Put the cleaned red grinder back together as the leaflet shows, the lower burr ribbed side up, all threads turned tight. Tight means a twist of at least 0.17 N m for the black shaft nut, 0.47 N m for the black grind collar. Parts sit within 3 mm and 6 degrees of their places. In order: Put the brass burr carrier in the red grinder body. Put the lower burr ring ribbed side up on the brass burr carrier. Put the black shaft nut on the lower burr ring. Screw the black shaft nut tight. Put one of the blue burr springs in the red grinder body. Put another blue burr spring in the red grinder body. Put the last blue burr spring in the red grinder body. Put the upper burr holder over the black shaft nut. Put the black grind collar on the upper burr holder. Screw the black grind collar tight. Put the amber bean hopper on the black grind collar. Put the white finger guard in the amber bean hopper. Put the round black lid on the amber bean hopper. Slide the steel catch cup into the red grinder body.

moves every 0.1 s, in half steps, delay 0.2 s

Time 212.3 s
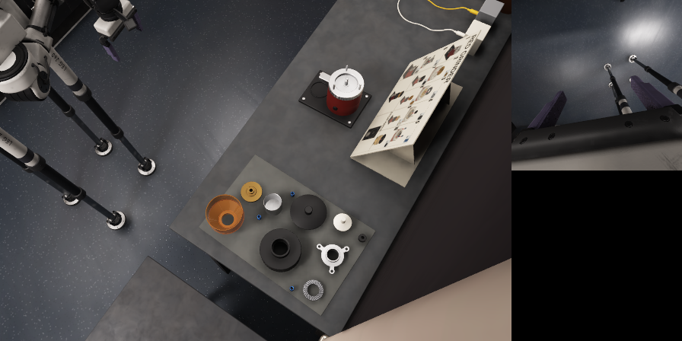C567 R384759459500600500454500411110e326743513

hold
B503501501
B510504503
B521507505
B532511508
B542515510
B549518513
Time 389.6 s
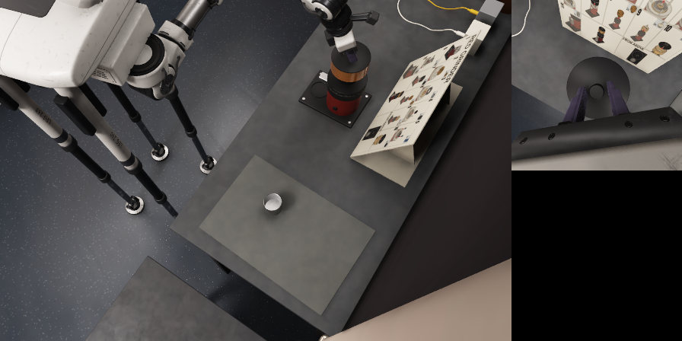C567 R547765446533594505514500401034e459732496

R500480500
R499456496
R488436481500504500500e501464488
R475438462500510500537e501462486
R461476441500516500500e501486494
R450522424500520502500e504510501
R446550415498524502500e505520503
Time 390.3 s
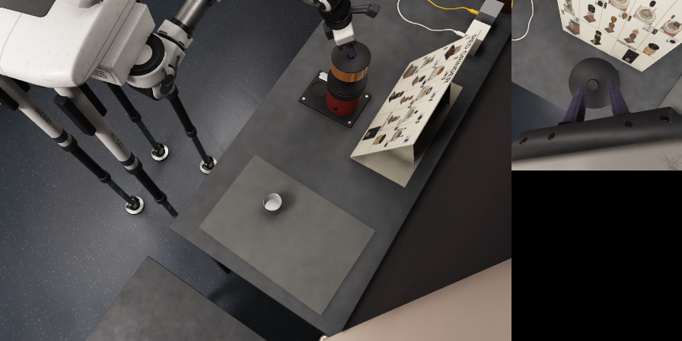C567 R542753439534594503508500400034e459726494

R446556415498524500500
R446556417498522500500
R446556417498522500500
R448556418498522500500e523524488
R448558418498524500500e524518485
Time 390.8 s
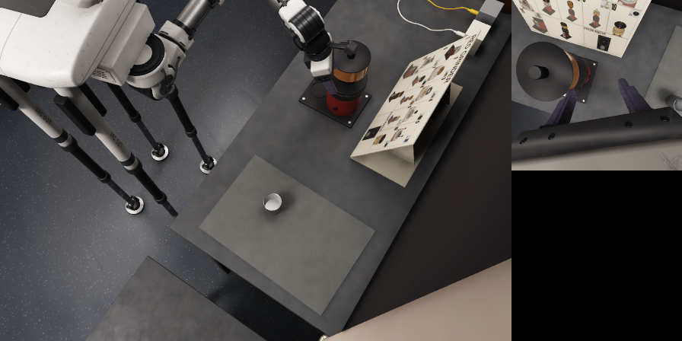C567 R530765419534594496490499401071e462732493

R446556417498524500500e529520479
R445556419498522500500e532520476
R447556419498522498500e535520471
R448556418498522498500e538518467
R446556417498524498500
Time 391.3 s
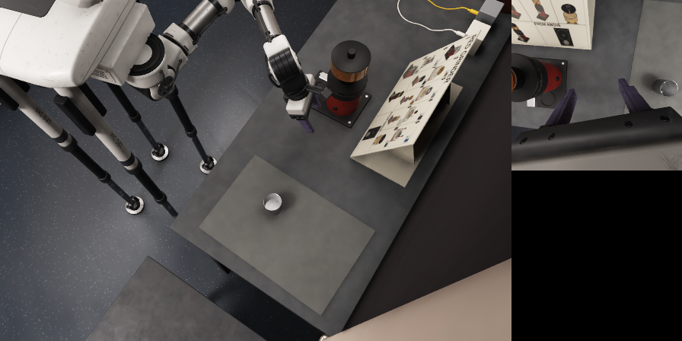C567 R517780397533594488470498405071e470737488

R446554417498522498500
R446554417498522498500
R448556418497522495500e544522446
R447556419497522495500e543522440
R447554419499522496500e543520429
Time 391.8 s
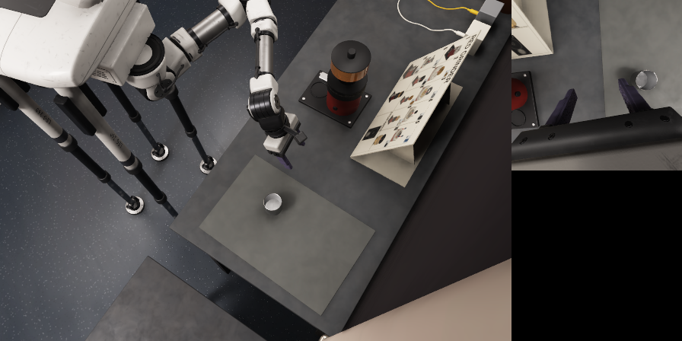C567 R502796373533592480450499414071e482743475

R447552421499522496500e541524429
R454550429499520496500e535526430
R468542448498514498500e524522452
R481538472498508498500
R492520488
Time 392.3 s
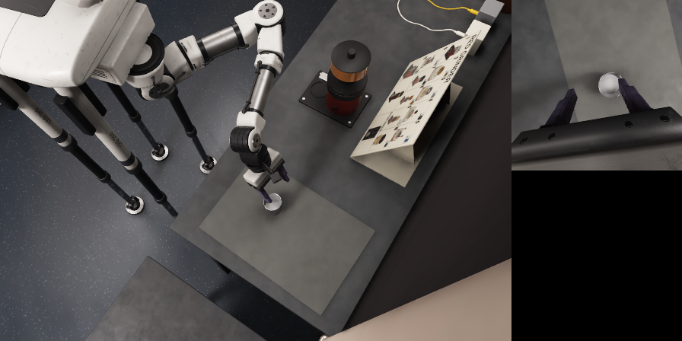C567 R490810355532591473435500424071e491749458

hold
hold
hold
R500516500
R500534500
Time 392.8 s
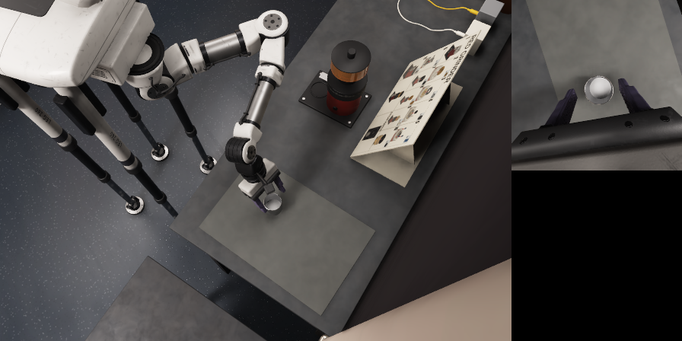C567 R489812353532590472434500425071e492751456

R500544498
R500542498
R498536500e501516496
R500530502
R500516502
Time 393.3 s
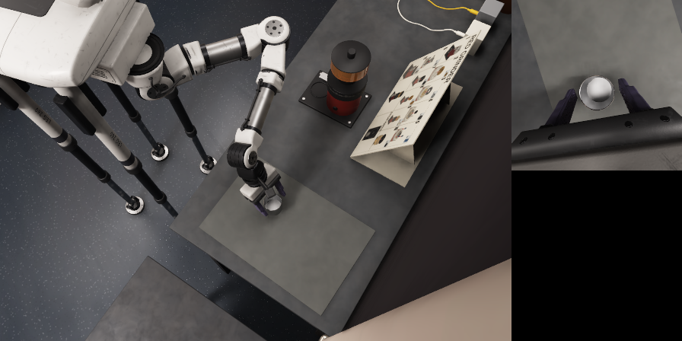C567 R489823353532591472434500425071e492756455

R500506500
hold
R500500500500500500460
R500500500500500500460
R500500500500500500460
R500500500500500500460
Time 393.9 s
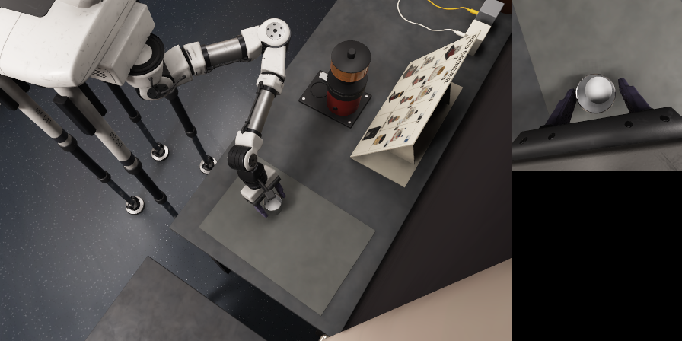C567 R489824353532591472434500425068e492757455

R500500500500500500460
R500500500500500500490
R500500500500500500490
R500500500500500500490
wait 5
R501482506
R503466517
R510468549500498500500
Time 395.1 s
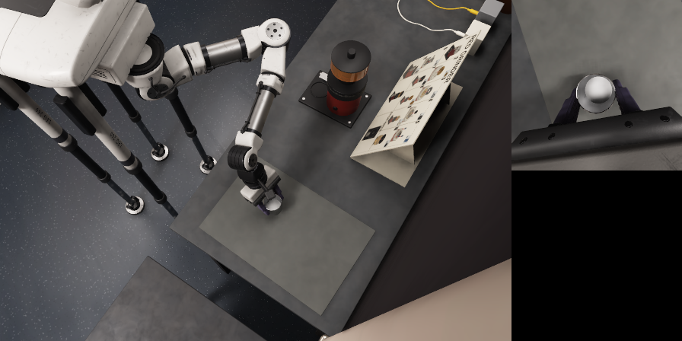C567 R489823353532591472434500425054e492757456

R516484581500496500500e461478590
R524494599500494500500e445480607
R529496604
R534498603500496500500e423478602
R534498603500494500500
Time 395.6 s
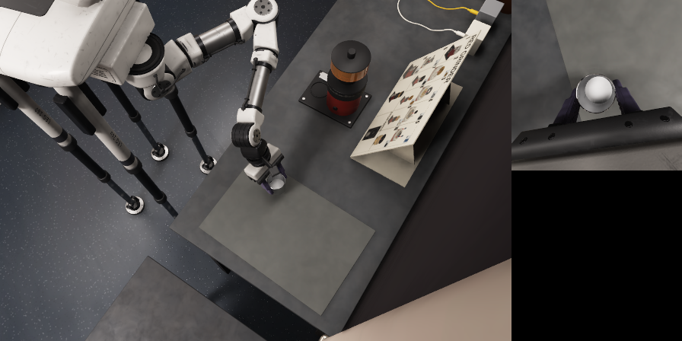C567 R494818373533590473437500423054e481752478

R531496605500494500500
R527496606500496500500
R521498606500496500500e399476573
R516498608502494500500e399476563
R510498608502494500500e394476555
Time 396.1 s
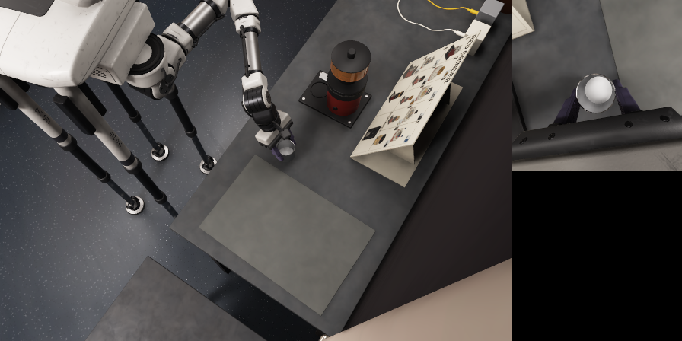C567 R501818401534590474440500420054e456747500

R506496609500494500500e387476550
R502498609e387476542
R502498609500496500500e396480527
R512502607e412484518
R525504603500496500500e432492512
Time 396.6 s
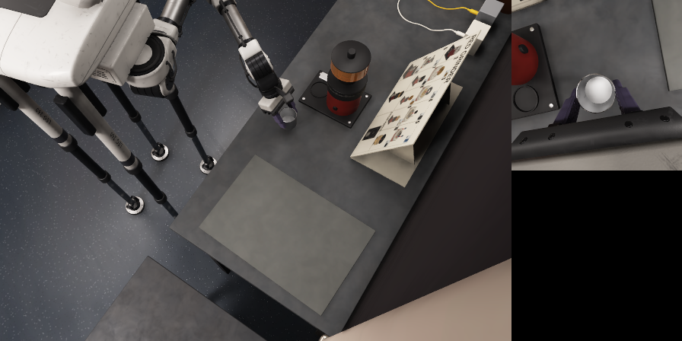C567 R502817429535591476443500418054e428741512

R543504599e458498507
R554504595e479506504
R560506586e498514502
R558506575e506512501
R545504557
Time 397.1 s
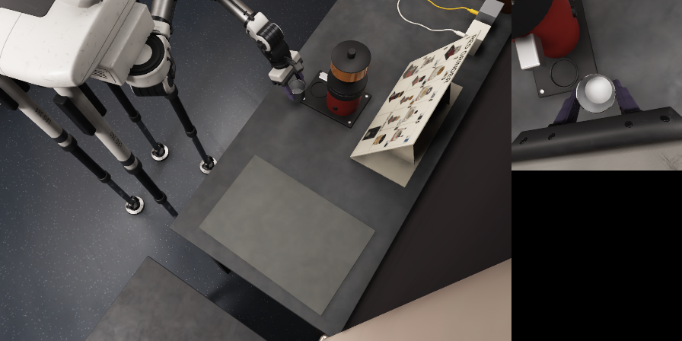C567 R512819455535591476445500417054e418741514

R533504540
R516502520
R507500508
hold
hold
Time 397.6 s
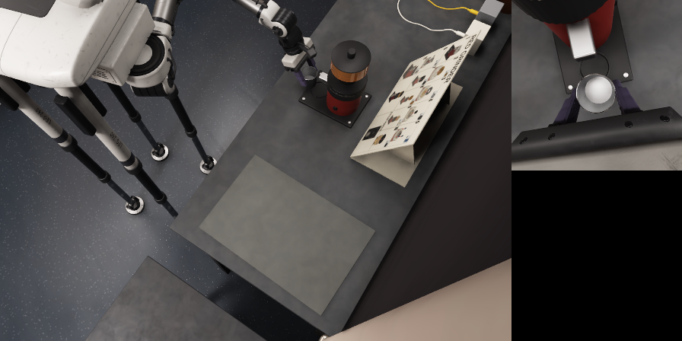C567 R519819464535591477445500417054e420744514

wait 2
R512500490
R525500481
R532502476
R533502478
R529504479
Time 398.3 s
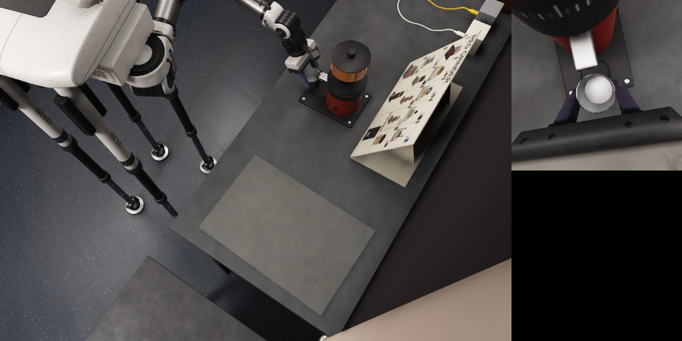C567 R524820461535591477445500417054e425744513

R524506483e528500494
R514512491e517498495
R505512497e509502498
R500508500
hold
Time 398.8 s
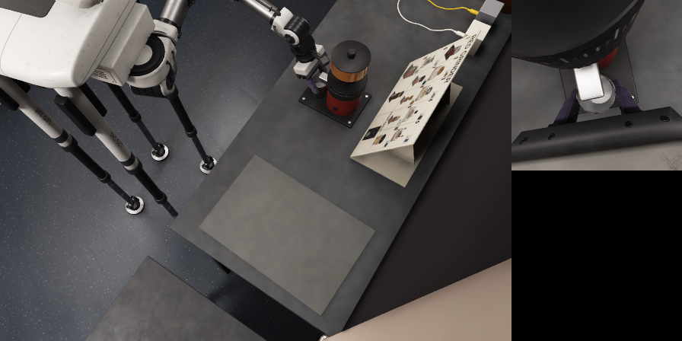C567 R529822457535591476445500417054e431745512

hold
R500502500500500500515
hold
hold
hold
hold
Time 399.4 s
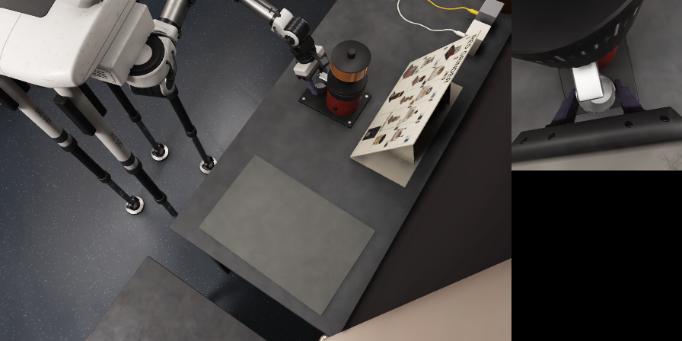C567 R529822457535591477445500417069e431746512

hold
R491482506
R481464512
R471446521
R462436525e445464507
R455430531e433460506
